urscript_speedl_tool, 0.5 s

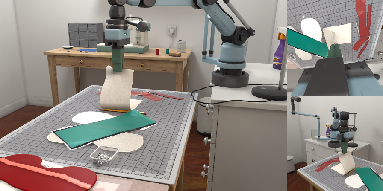R -82 183 875, -1 100 -3, 28 3 96, 3. Camera 1139, 0 30 95, 100 0 0

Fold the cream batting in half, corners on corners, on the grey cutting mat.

speedl(in_tool([-0.001, 0.011, 0.016, -0.02, 0.00, 0.00]), a=5)
rq_move(244)
